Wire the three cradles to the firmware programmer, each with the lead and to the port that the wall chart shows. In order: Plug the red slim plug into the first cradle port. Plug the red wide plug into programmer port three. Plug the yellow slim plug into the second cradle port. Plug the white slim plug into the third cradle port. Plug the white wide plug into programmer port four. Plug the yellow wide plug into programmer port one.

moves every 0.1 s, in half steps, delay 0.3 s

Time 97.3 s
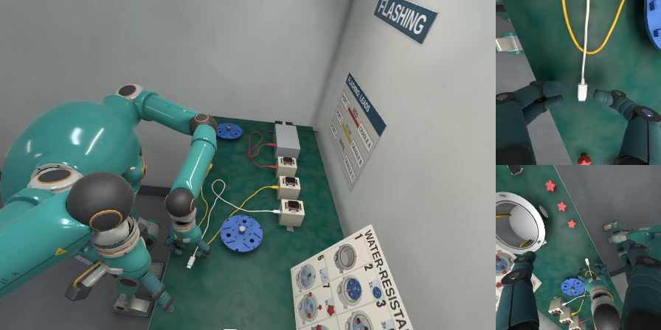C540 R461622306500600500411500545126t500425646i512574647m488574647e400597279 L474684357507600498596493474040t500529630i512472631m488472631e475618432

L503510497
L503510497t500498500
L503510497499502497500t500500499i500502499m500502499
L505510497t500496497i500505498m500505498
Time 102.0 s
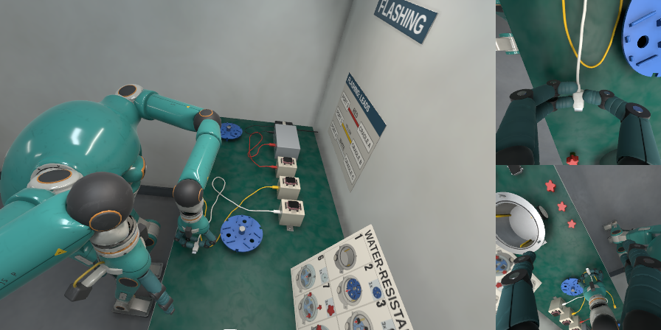C540 R461622306500600500411500545126t500425646i512574647m488574647e400597279 L480678364508600498598492484008t500514629i512491630m488487631e477617438

L539500597502466501500e516496592
L540502595500466500500e510492585
L540502595500466500500e505494588
L540500595502466501500
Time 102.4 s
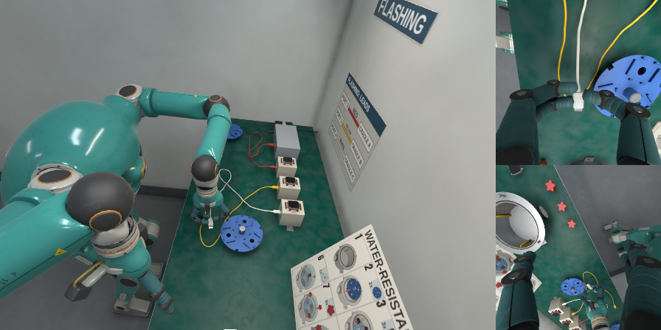C540 R461622306500600500411500545126t500425646i512574647m488574647e400598279 L488675385509600500599491510008t500514629i512491630m488487631e483613457

L541500598502466501500
L540500595502466501500
L540500595503466499500
L540498595501466498500
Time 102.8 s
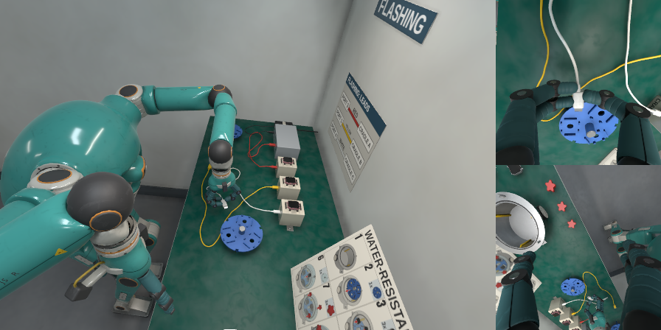C540 R461622306500600500411500545126t500425646i512574647m488574647e400597279 L497675406508600503593491536008t500514629i512491630m488487631e484612476

L540500595500466500500e478494573
L540500595502466501500e476494568
L540500595503466499500e473492563
L540500595501466498500
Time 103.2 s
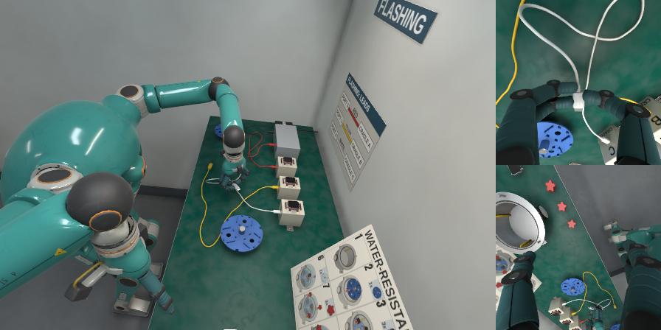C540 R461622306500600500411500545126t500425646i512574647m488574647e400597279 L506675428508600505580491559008t500514629i512491629m488487631e482612494

L540500595500466500500
L540500595502466501500
L542500596503466499500
L540500595501466498500
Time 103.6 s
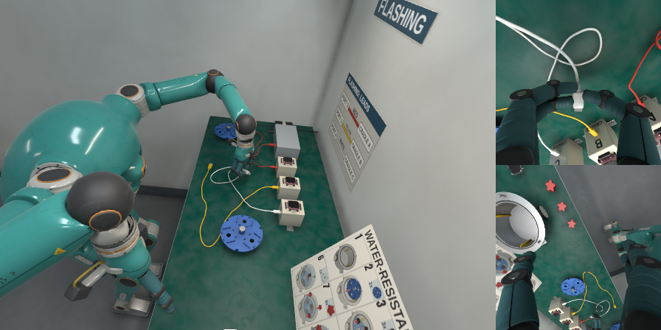C540 R461622306500600500411500545126t500425646i512574647m488574647e400597279 L515675449507600507562491578008t500514629i512491629m488487631e476611509

L540500595501466498500
L540498595501466498500e481494525
L542500596502466501500
L543504592502468501500
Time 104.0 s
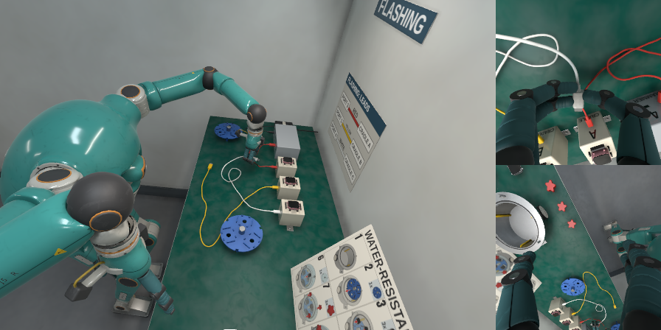C540 R461622306500600500411500545126t500425646i512574647m488574647e400597279 L524675471505600508540490591008t500514629i512491630m488487631e470612518

L547516575501474498500
L549530556501482498500
L538530532
L526524511
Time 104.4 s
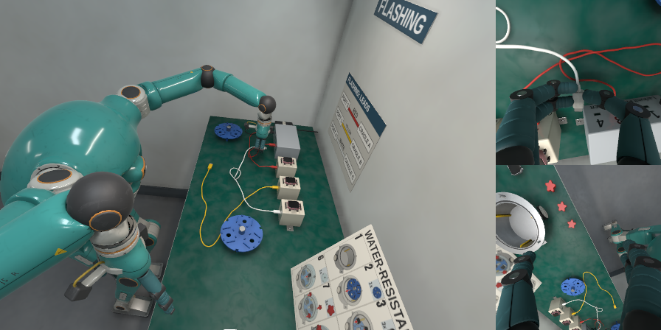C540 R461622306500600500411500545126t500425646i512574647m488574647e400598279 L533676491502599510516490598008t500514629i512491630m488487631e467612522

L514514502
L506506500
hold
hold
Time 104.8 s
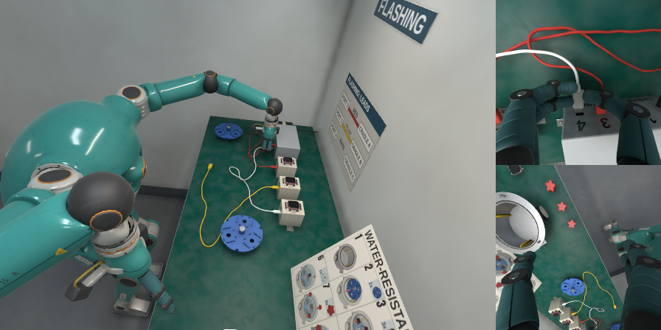C540 R461622306500600500411500545126t500425646i512574647m488574647e400597279 L541682497502599510511490599008t500514628i512491630m488487631e470616519

L500500500500498500500
hold
hold
hold
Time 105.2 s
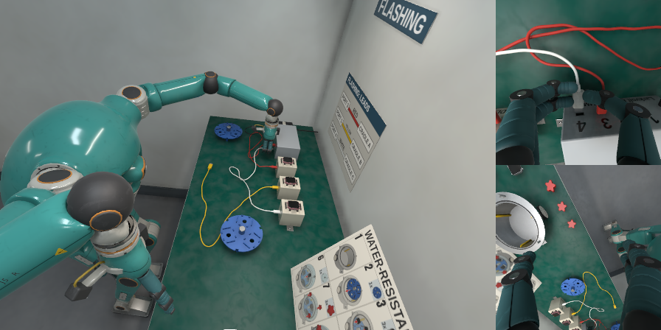C540 R461622306500600500411500545126t500425646i512574647m488574647e400597279 L541682497502599510511490599008t500514628i512491630m488487631e471617518

L502502501496500501500
L505504504491500501500
L508504503493498502500
L508502501495498503500
L506500500497500501500
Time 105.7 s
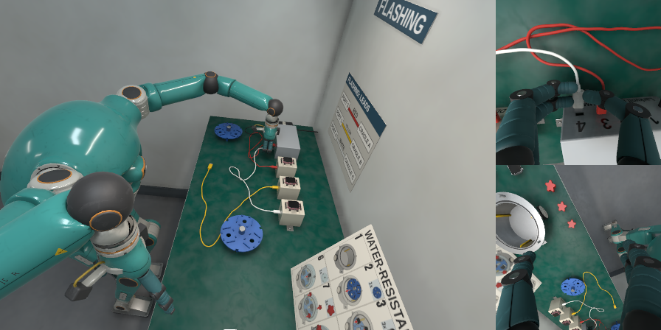C540 R461622306500600500411500545126t500425646i512574647m488574647e400597279 L541682497502600509510491599008t500514628i512491630m488487631e471617518

L506500502
L508500501
L511500499
L511500499
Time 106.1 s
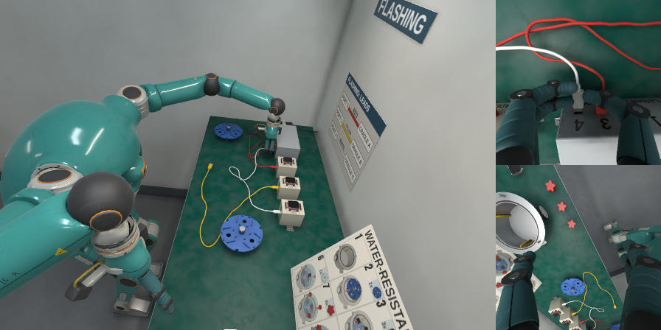C540 R461622306500600500411500545126t500425646i512574647m488574647e400597279 L543683497500600505510495599008t500514628i512491630m488487631e472618517

L511500499
L511500499
L513500500
L517500499
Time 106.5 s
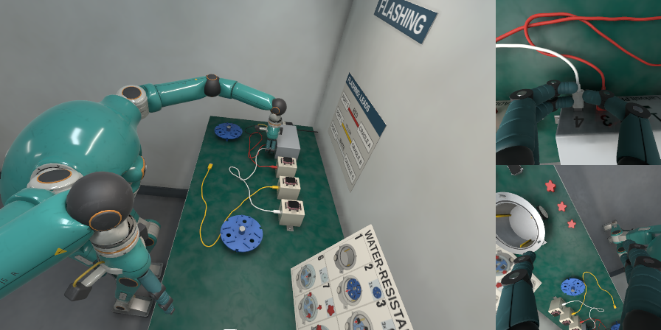C540 R461622306500600500411500545126t500425646i512574647m488574647e400597279 L544683497500600505510495599008t500514628i512491629m488487631e473619515

L517500499
L519500500
L517500499
hold
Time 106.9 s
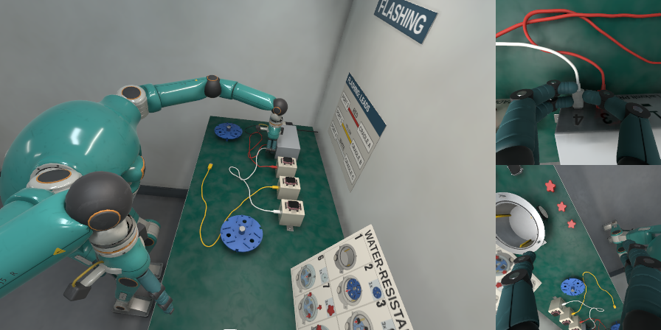C540 R460622306500600500411500545126t500425646i512574647m488574647e400597279 L545683498500600505510495599008t500514628i512491629m488487631e474619514

hold
L508500501
L503500499
L500500500
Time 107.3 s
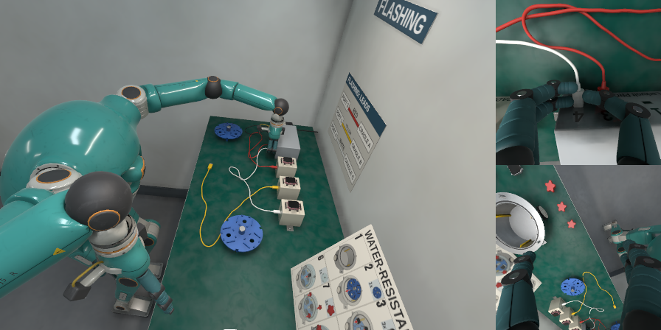C540 R460622306500600500411500545126t500425646i512574647m488574647e400597279 L546683497500600505510495599008t500514628i512491629m488487631e474619513

L498500499
L498500499
L498500499
hold
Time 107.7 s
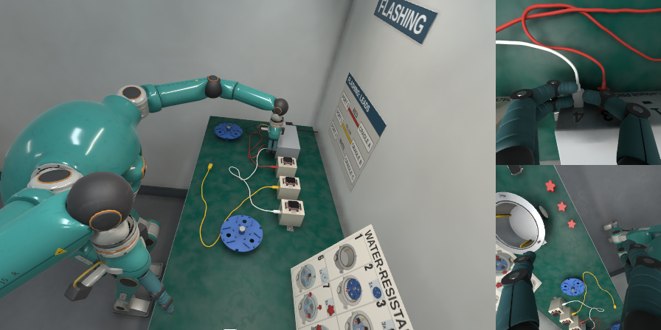C540 R461622306500600500411500545126t500425646i512574647m488574647e400597279 L546683497501600505510495599008t500514628i512491629m488487631e474619514

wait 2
L500500500t500489494i500508496
L502500501t500495497i500502498m500505497
L500498500504500499500t500501500i500495500m500499499
L498494499506500500500t500503501i500493501m500497500e501486496
L496486499504500499500t500503501i500492501m500497500
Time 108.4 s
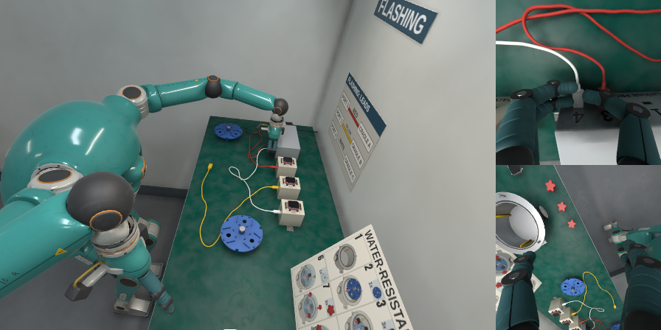C540 R461622306500600500411500545126t500425646i512574647m488574647e400597279 L546683497501600505510495599008t500514629i512491630m488487631e474619514

L497480497t500503501i500495501
L492478499t500501501i500498501
L491476501
L494486500t500500499
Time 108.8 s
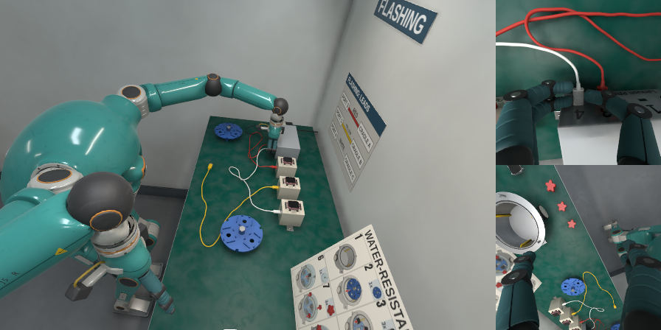C540 R461622306500600500411500545126t500425646i512574647m488574647e400597279 L546681497501600508510492599016t500517629i512484630m488484631e474617514

L498496499
L500500500
hold
L498498499t500504501i500496500m500496500
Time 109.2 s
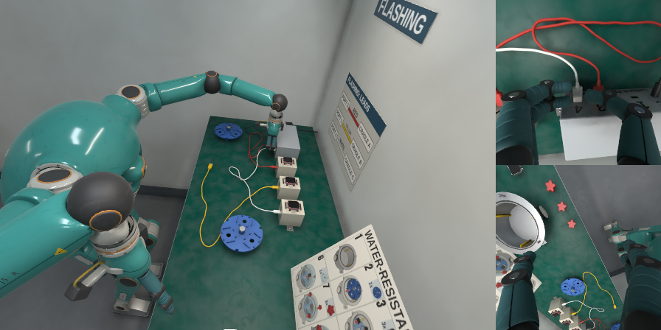C540 R461622306500600500411500545126t500425646i512574647m488574647e400597279 L544677497501600508509492599017t500517630i512483631m488483631e473615515

L488484498t500512502i500489500m500489500
L474470496
L456468486500492500500
L442474477499484502500t500503500
L439484474501474503500t500501499
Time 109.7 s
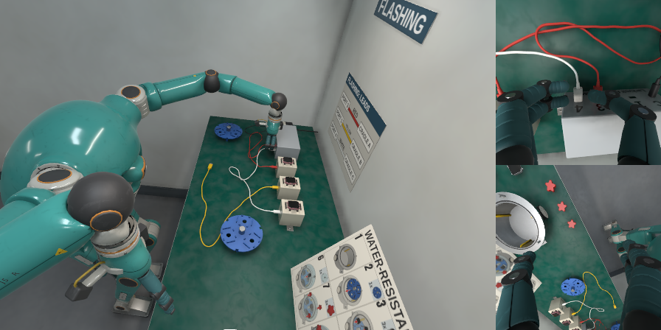C540 R461622306500600500411500545126t500425646i512574647m488574647e400597279 L542674497501600508510492599030t500524630i512477631m488478631e472614516

L444494473502466501500t500500499
L446500472500464500500
L446500472499464502500e482488515
L446500472499462502500e485488512
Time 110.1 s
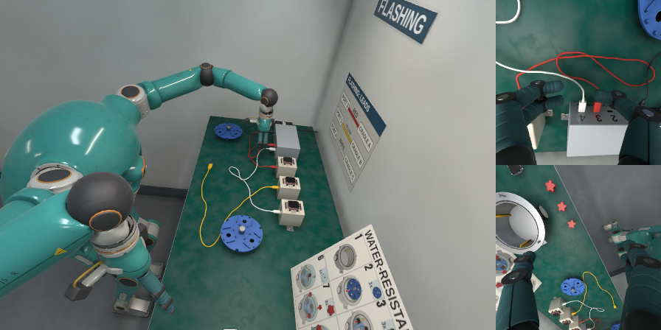C540 R461622306500600500411500545126t500425646i512574647m488574647e400597279 L530670492500600509494491599040t500529630i512472631m488473631e466610523

L446498472499462502500e482490515
L446500472499464502500e485490512
L446498472500462500500e485492512
L444502471500462500500e488498511
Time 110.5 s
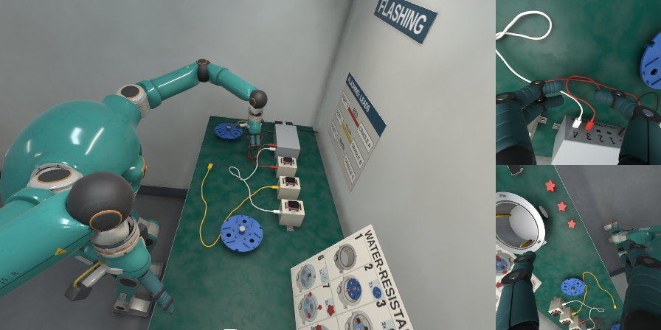C540 R461622306500600500411500545126t500425646i512574647m488574647e400597279 L518670486497600508467491594040t500529630i512472631m488472631e462608527

L446500472499464502500e489494509
L446498472499462502500
L446500474499462502500
L446500472500464500500
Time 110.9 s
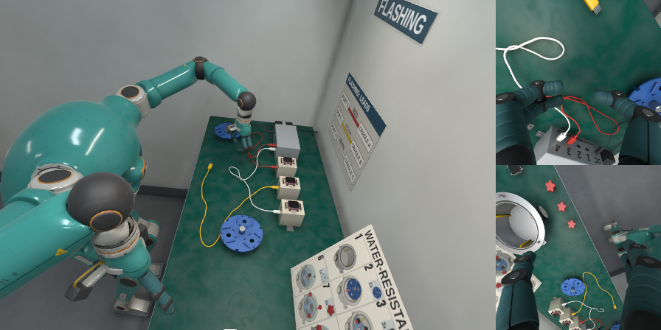C540 R461622306500600500411500545126t500425646i512574647m488574647e400598279 L506670479496600507442492581040t500529630i512472631m488472631e459606530

L446500472500464500500
L446502472500462500500
L446506472499462502500
L447516474499462502500
